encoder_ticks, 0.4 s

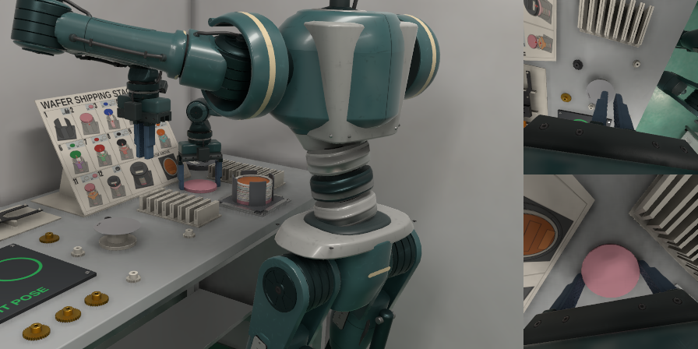R joints 70 4 -90 42 77 -75 -122, 572 -57 13, -1 -1 -100, -30 -95 1, 95. L joints 114 60 -119 128 -85 77 -5, 351 233 193, -1 0 -100, -94 -35 1, 12. Torso joints 485. Base. Camera -782 848 533, 74 -61 -29, -63 -77 4
2847,2088,1021,2531,2928,1193,662,95,3341,2731,696,3507,1075,2921,1995,12,485,0,0,2048

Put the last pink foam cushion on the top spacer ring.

2886,2127,1013,2619,2948,1160,646,91,3339,2731,694,3508,1072,2920,1997,12,487,0,0,2048
